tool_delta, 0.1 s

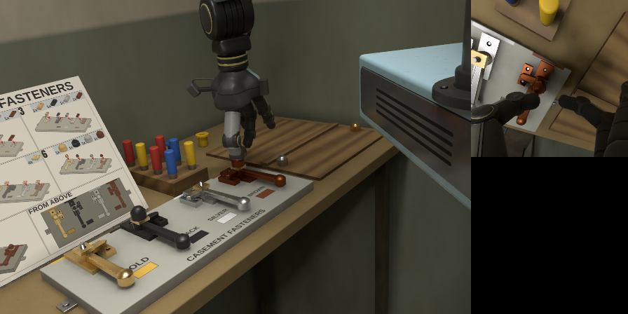R -16 327 900, 2 100 7, 30 -8 95, 29, tips 0 -27 158, 30 121 160, 0 25 161, -30 121 160. Base. Camera 401, -4 35 93, 99 11 0

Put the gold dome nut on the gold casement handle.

R471546500500500482501t500499500i500503497m500501499r500502498 B500500500
